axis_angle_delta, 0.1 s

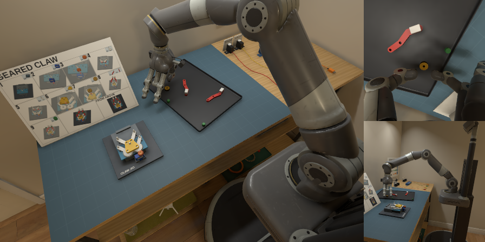R 698 157 849, 0 0 -100, -49 87 0, 29, tips 0 -27 158, 30 124 158, 0 25 160, -30 124 157. Base. Camera 53 415 1474, 53 -27 -80, -50 -87 -4

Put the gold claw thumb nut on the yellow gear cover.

position: 0.0 0.0 -0.3; rotation: 0.18 -0.65 -0.74 0.2; gripper: 2.9; thumb: 0.0 0.0 0.0; index: 0.0 0.1 -0.1; middle: 0.0 0.0 0.0; ring: 0.0 0.0 0.0
base: 0.0 0.0 0.0
